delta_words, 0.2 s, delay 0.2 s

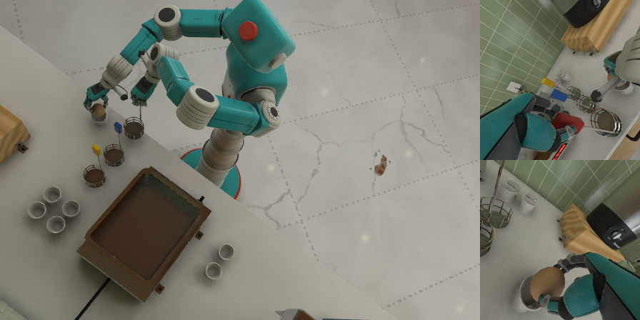R -175 1202 599, 1 98 -22, -91 -8 -42, 31, tips 10 10 82, 16 51 83, 5 50 83, -6 26 38, -14 26 34. L -46 1067 573, 0 100 0, 64 0 77, 9, tips 10 -20 82, 14 -40 83, 2 -40 83, -8 -33 80, -19 -34 73. Camera 1295, 21 91 35, 97 -23 0

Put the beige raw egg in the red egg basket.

R right 28 up 68 ccw 7 tipright 1 close 15t501514497i499492499m500493498r500500500l500500500 L right 21 up 55 away 4 cw 15 tipleft 1 close 9t502486495i500510496m500505498r500499500l500499500
